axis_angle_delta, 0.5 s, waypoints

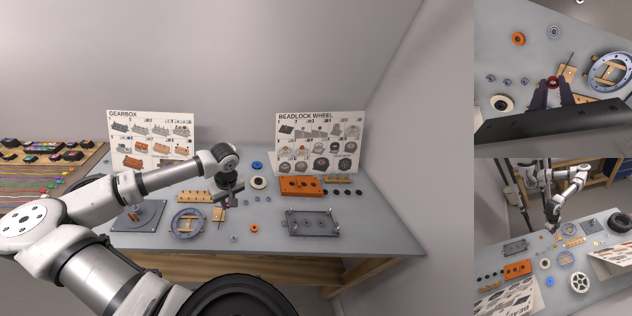R 593 34 100, 0 -1 -100, -49 87 -1, 22. Base. Head 0 42. Camera 254 0 627, 74 0 -67, 0 -100 0

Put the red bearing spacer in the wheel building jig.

position: 0.7 18.1 0.7; rotation: 1.00 0.00 0.07 0.4; gripper: 1.6
base: 0.0 0.0 0.0
